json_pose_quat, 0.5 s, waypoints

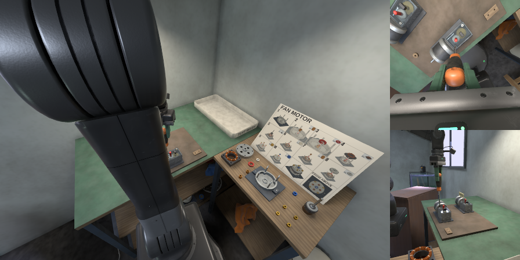R 394 -61 1097, 1 0 -100, -43 -90 -1, 31. Camera -91 -29 1528, 71 -26 -66, -35 -94 0
{"arm": {"position": [0.394, -0.061, 1.097], "rotation": [0.003, -0.975, 0.222, -0.004], "gripper": 0.031}}

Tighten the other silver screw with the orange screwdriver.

{"arm": {"position": [0.394, -0.060, 1.094], "rotation": [0.002, -0.685, 0.729, -0.001], "gripper": 0.000}}
